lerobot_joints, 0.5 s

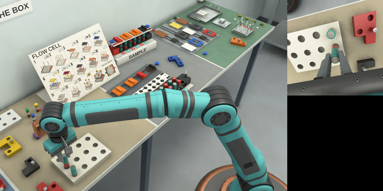R joints -64 25 72 0 83 47, 431 760 93, 0 0 -100, -30 95 0, 20. Camera -273 859 1030, 62 -39 -68, -51 -86 3
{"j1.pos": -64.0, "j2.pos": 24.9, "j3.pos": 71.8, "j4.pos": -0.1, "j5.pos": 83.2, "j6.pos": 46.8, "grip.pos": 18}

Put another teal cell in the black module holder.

{"j1.pos": -58.9, "j2.pos": 17.5, "j3.pos": 75.1, "j4.pos": -0.1, "j5.pos": 87.3, "j6.pos": 41.7, "grip.pos": 11}
